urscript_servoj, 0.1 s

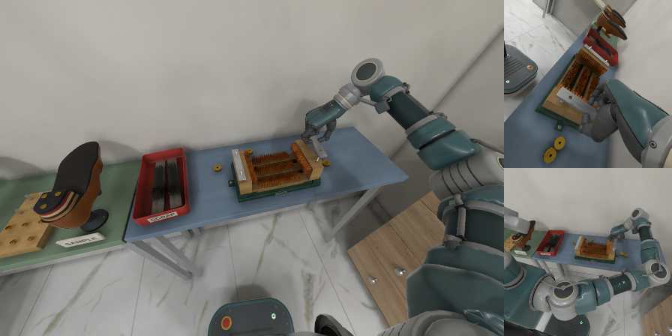R joints 79 56 -64 76 115 -94 -72, 548 -266 930, 1 0 -100, -7 100 0, 9, tips 18 30 107, 18 62 108, 7 45 63, -10 43 56, -22 42 51. Torso joints 580. Base. Camera 132 -12 1299, 66 -7 -75, -11 -99 0
servoj([1.3843, 0.9800, -1.1237, 1.3219, 2.0155, -1.6357, -1.2510])
rq_move(231)
set_thumb([0.018, 0.030, 0.107])
set_index([0.018, 0.062, 0.108])
set_middle([0.007, 0.045, 0.063])
set_ring([-0.010, 0.043, 0.056])
set_little([-0.022, 0.042, 0.051])
set_torso([0.580])
set_base([0.000, 0.000, 0.0000])

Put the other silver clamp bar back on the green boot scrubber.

servoj([1.3696, 0.9729, -1.1395, 1.3185, 2.0264, -1.6427, -1.2990])
rq_move(255)
set_thumb([0.018, 0.033, 0.104])
set_index([0.019, 0.055, 0.105])
set_ring([-0.010, 0.042, 0.056])
